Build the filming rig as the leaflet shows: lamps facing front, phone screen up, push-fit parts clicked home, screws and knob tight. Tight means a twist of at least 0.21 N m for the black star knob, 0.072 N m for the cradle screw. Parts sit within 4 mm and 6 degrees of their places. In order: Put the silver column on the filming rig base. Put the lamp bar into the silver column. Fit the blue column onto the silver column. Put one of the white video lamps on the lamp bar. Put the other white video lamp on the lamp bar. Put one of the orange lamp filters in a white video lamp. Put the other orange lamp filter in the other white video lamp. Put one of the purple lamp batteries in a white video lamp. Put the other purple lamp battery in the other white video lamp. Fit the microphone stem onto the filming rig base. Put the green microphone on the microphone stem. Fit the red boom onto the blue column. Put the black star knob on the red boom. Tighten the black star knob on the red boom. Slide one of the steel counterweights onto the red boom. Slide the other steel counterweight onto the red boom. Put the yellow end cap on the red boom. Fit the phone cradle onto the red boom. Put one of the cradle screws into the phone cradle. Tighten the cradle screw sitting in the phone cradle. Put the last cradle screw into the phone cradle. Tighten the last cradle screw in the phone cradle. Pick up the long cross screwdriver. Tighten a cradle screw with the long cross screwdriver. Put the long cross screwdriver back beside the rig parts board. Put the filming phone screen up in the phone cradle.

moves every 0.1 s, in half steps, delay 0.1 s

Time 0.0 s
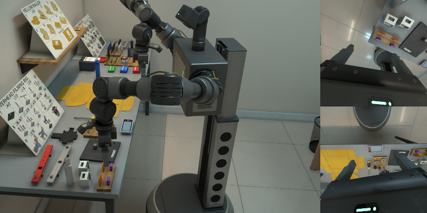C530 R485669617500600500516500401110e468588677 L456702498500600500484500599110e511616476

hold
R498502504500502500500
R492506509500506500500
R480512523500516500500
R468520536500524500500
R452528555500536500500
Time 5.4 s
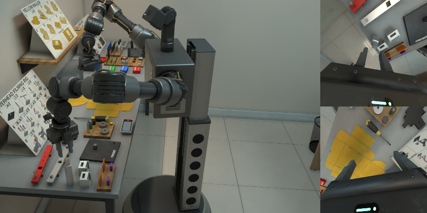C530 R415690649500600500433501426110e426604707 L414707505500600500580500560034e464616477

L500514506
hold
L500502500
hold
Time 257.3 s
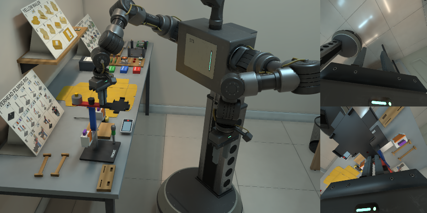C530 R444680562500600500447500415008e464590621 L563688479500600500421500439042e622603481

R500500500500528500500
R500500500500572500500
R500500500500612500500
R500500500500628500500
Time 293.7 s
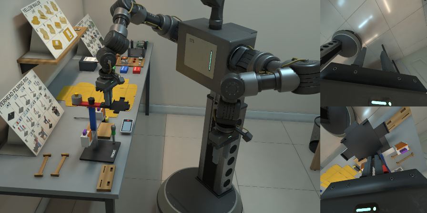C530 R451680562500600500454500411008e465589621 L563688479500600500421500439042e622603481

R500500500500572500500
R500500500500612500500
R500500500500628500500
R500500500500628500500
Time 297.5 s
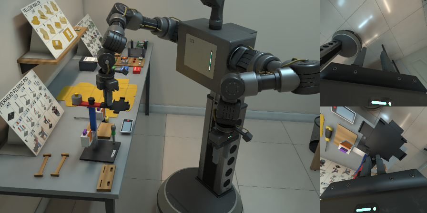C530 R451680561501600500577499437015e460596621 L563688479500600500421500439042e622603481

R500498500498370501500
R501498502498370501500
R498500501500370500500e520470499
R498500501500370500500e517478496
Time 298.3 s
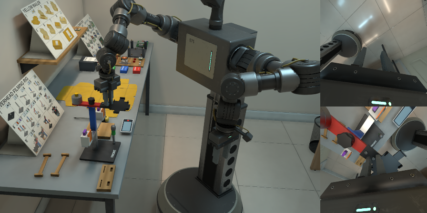C530 R450680561500600500550500587015e464589621 L563688479500600500421500439042e622603481

R501500502498370501500e498500501
R500498500500370500500e501498502
R500498500500370500500e502498499
R500500500500370500500e502498499
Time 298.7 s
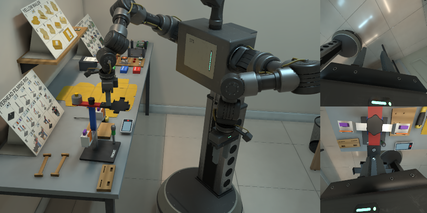C530 R450680562500600500466500594015e465589621 L563688479500600500421500439042e622603481

R500500500500370500500e498500501
R500500500500372500500e498502501
R500500500500370500500e500500500
R500500500500370500500e501498502
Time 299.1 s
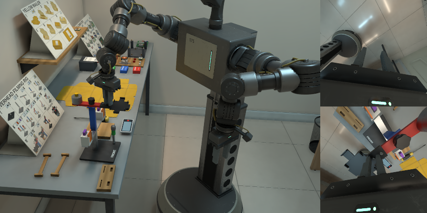C530 R451680561500600500406500535015e464589621 L563688479500600500421500439042e622603481

R500500500500368500500e501498502
R500500500500370500500e500500503
R498500501500368500500e498502501
R498500501500370500500e501498502
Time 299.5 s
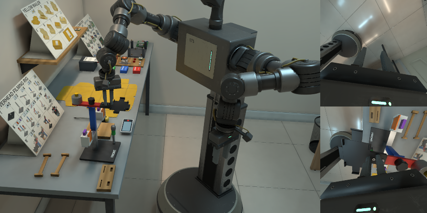C530 R451680561500600500413500451015e465589621 L563688479500600500421500439042e622603481

R501500502500396500485
R501500502500442500500e500498500
hold
hold
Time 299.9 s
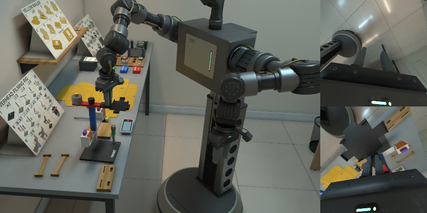C530 R451680562500600500454500411008e465588621 L563688479500600500421500439042e622603481

R500498500500526500500
R500500500500572500500
R500500500500612500500
R500500500500628500500
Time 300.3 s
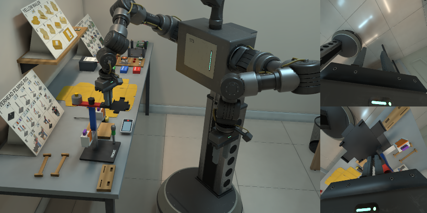C530 R450680562500600500431500428008e463591621 L563688479500600500421500439042e622603481

R500498500500630500500
R500498500499630498500
R500498500500630500500e491516502
R501498502500630500500e500500500
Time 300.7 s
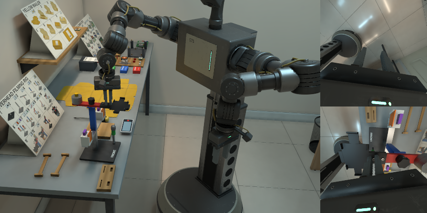C530 R450680561500600500400500507008e460596622 L563688479500600500421500439042e622603481

R501498502500630500500e504492499
R501498502500630500500e500498500
R500498500500630500500e502500499
R502498499500630500500e503498497
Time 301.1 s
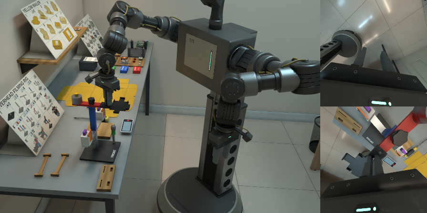C530 R450680562500600500440500580008e460596622 L563688479500600500421500439042e622603481

R503498500500630500500e502498499
R503498500500628500500e498500501
R500498500500630500500e500498500
R500498500500630500500e502498499
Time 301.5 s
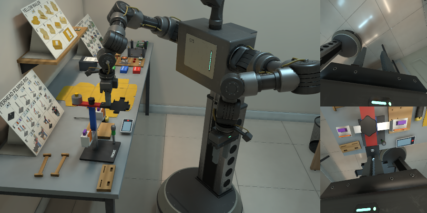C530 R450680562500600500522500597008e460596622 L563688479500600500421500439042e622603481

R500498500500632500500e500500500
R502498499500630500500e500502500
R502498499500628500500e501498502
R502498499500630500500e501498502
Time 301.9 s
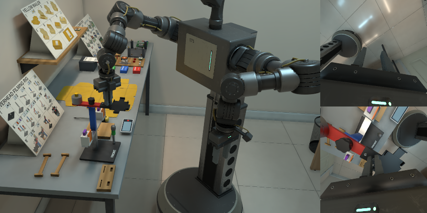C530 R450680562500600500589500546008e460596621 L563688479500600500421500439042e622603481

R500498500500630500500e500498503
R500498500500630500500e498502501
R500498500500632500500e497504503
R500498500500632500500
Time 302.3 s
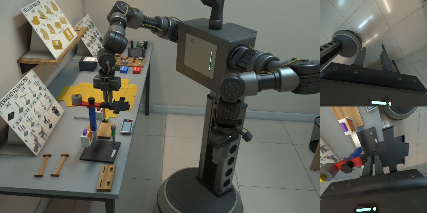C530 R450680562500600500592500462008e460596621 L563688479500600500421500439042e622603481

R500498500500604500500
R500498500500558500500
hold
hold
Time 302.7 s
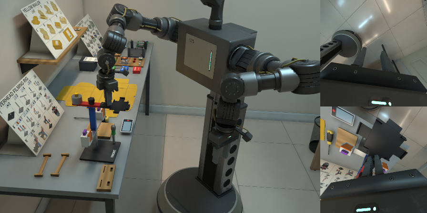C530 R450680562500600501556500417008e459599621 L563688479500600500421500439042e622603481

hold
hold
R500498500498500501510
R500498500498500501507
hold
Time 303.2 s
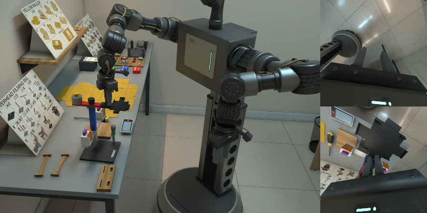C530 R450680562500600500556500417015e459599622 L563688479500600500421500439042e622603481

hold
R500500500500492500500
R500500500500452500500e507484499
R500500500500406500500
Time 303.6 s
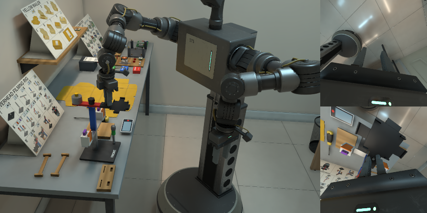C530 R450680561500600500564500423015e459598622 L563688479500600500421500439042e622603481

R501500502500376500500
R501500502500372500500e517470498
R500500500500370500500
R500498500500372500500
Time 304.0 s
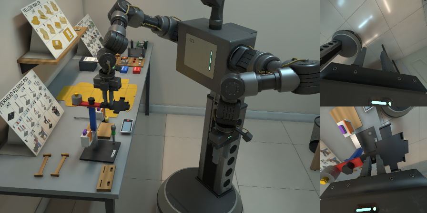C530 R450680561500600500600500496015e462592621 L563688479500600500421500439042e622603481

R500498500500370500500
R500498500500370500500e509488498
R501500502500368500500e504494499
R498500501500370500500e498500501
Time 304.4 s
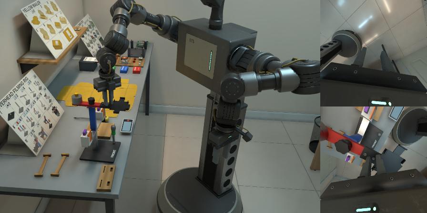C530 R451680561500600500568500574015e464589621 L563688479500600500421500439042e622603481

R498500501500370500500e498502501
R500500500500370500500
R500500500500370500500e503496500
R500498500498370501500e498498501
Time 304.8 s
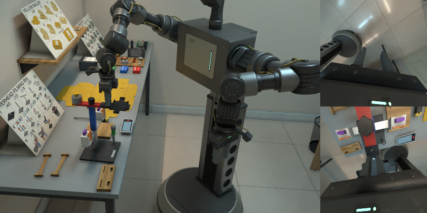C530 R450680561500600500488500599015e465588621 L563688479500600500421500439042e622603481

R501500502500370500500e494506502
R498502501500370500500
R500500500500370500500e501500502
R500498500500370500500e498502501
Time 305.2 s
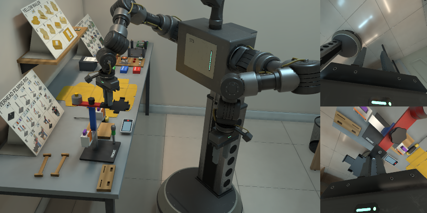C530 R450680561500600500416500554015e465588621 L563688479500600500421500439042e622603481

R501500502500370500500e497502503
R500500500500370500500e498500501
R500500500500370500500
R500500500500370500500e500500500
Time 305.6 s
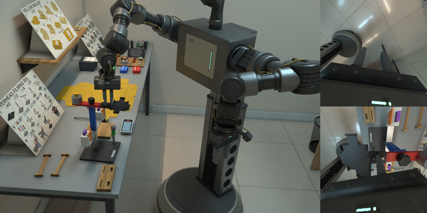C530 R451680561500600500404500471015e465589621 L563688479500600500421500439042e622603481

R500498500500370500500e498502501
R500500500499378498485
R498500501500418500500e500498500
R500500503500464500500
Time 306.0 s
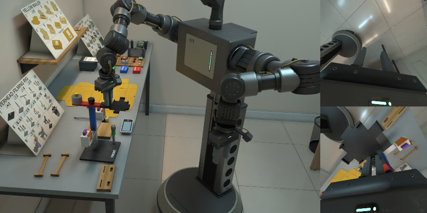C530 R451680561500600500451500413008e465588621 L563688479500600500421500439042e622603481

hold
R498500501500508500500
R500500500500548500500
R500500500500594500500
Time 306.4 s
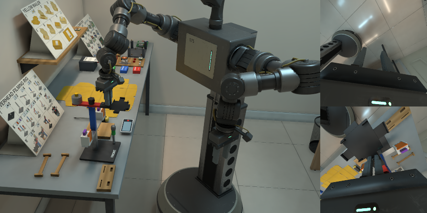C530 R451680562500600500445500416007e464589621 L563688479500600500421500439042e622603481

R500500500500622500500
R498500501500628500500
R500500500500630500500
R500500500500632500500e492518499
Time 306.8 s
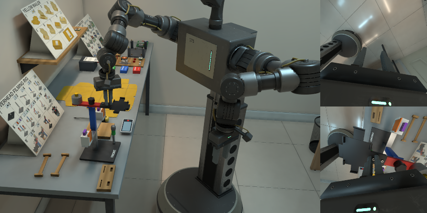C530 R450680561500600500401500484007e461594622 L563688479500600500421500439042e622603481

R501500502500632500500e497508500
R501500502500630500500e500502500
R501500502500630500500e500500500
R501500502499630498500e500498500
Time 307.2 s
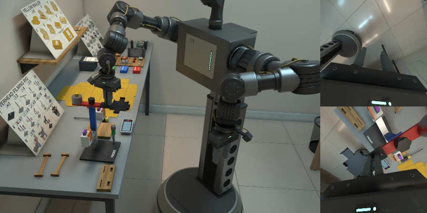C530 R450680561499600500424500565007e460595621 L563688479500600500421500439042e622603481

R501500502499630498500e500498500
R501498502499628498500e500500500
R503498500500630500500e502500499
R503498500500630500500e500502497
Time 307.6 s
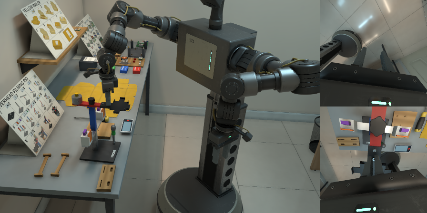C530 R450680562500600500501500600007e460595622 L563688479500600500421500439042e622603481

R502498499500630500500e500502497
R502498499499630498500e500498500
R502498499499628498500e500498500
R502498499500630500500e498502501
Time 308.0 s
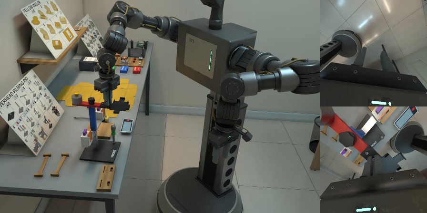C530 R450680562500600500577500564007e460595622 L563688479500600500421500439042e622603481

R502498499500630500500e500502500
R502498499500630500500e500502500
R502498499500630500500e500500503
R502498499500630500500e500498503
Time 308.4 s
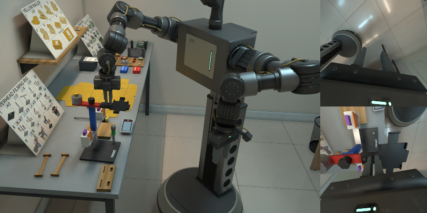C530 R450680562500600500598500482008e460596621 L563688479500600500421500439042e622603481

R500498500500630500500
R500498500500624500500e493514501
R500498500499582498500
R501500502500538500500
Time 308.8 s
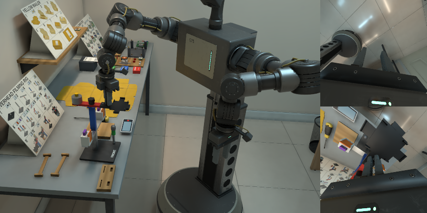C530 R450680561500600500559500419008e459598621 L563688479500600500421500439042e622603481

hold
hold
hold
R500498500500500500510
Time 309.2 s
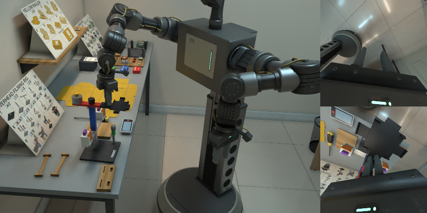C530 R450680562500600500556500417007e459598621 L563688479500600500421500439042e622603481

R500498500500500500508
hold
hold
hold
hold
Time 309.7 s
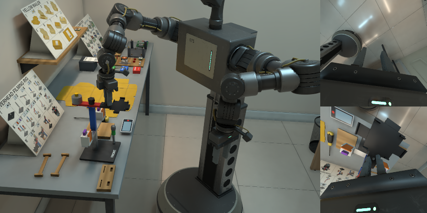C530 R450680561500600500556500417015e459598621 L563688479500600500421500439042e622603481

hold
R501492502
R500484503e507480505
R494472508e508468512
R483470520e501468520
R469478538500502500500e485478537
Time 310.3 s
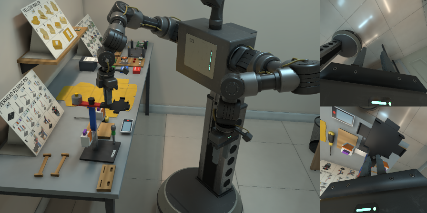C530 R450676562500600500556500417015e460593623 L563688479500600500421500439042e622603481

R454492556e469490553
R435504575500504500500e458496568
R424506587499504498500e455500576
R420506594500506500500e457500582
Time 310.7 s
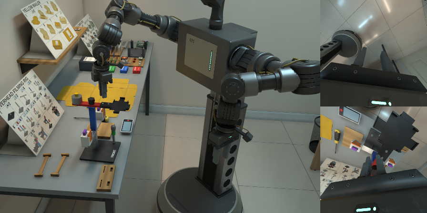C530 R440675574500600500554500416015e453592635 L563688479500600500421500439042e622603481

R418506598500506500500e462502581
R418506598500506500500e468502576
R415506598500506500500
R420506594500506500500
